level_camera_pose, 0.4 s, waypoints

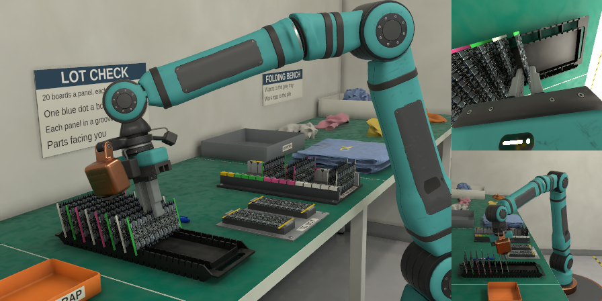R -154 322 978, 21 97 -13, 82 -25 -52, 14. Camera 407, -1 20 98, 100 3 0
R461581495521597487582475448014

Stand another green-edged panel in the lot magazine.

R462581494
